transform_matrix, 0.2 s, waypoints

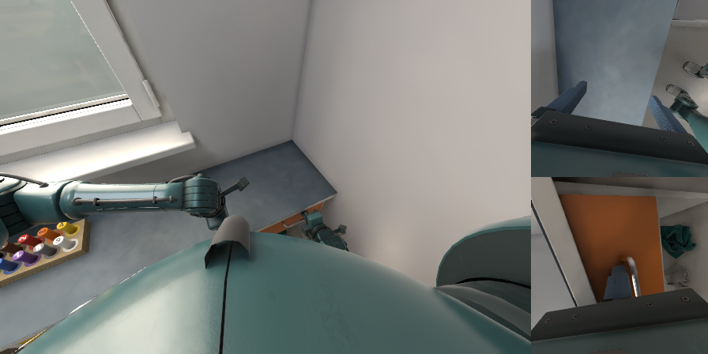R 429 -213 708, 83 11 -54, -52 -17 -84, 0. L 385 79 899, 36 -2 -93, -91 -22 -35, 110. Base. Head -8 52. Camera 104 -11 1397, 61 -9 -79, -14 -99 0
right matrix: 0.182 -0.520 0.835 0.429 -0.979 -0.173 0.106 -0.213 0.089 -0.837 -0.540 0.708; gripper: 0.000
left matrix: 0.196 -0.911 0.363 0.385 -0.976 -0.218 -0.020 0.079 0.098 -0.350 -0.931 0.899; gripper: 0.110
base: 0.000 0.000 0.000
head: -0.141 0.909

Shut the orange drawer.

right matrix: 0.182 -0.519 0.835 0.432 -0.979 -0.172 0.106 -0.212 0.089 -0.837 -0.540 0.708
left matrix: 0.196 -0.911 0.363 0.385 -0.976 -0.218 -0.020 0.079 0.098 -0.350 -0.932 0.899
